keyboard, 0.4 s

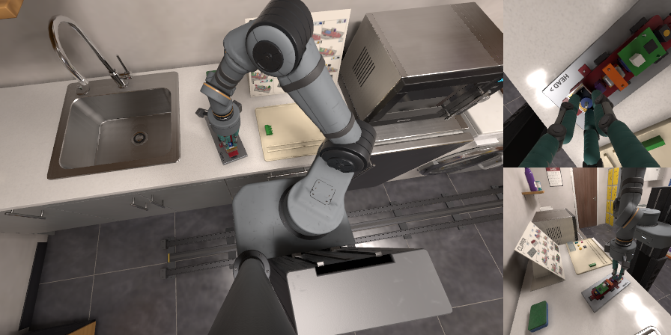R -86 707 379, 0 100 0, -39 0 92, 23. Base. Camera 767, 0 93 36, 100 0 0

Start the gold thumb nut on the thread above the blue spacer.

> d46 r38 w18 q14 z12
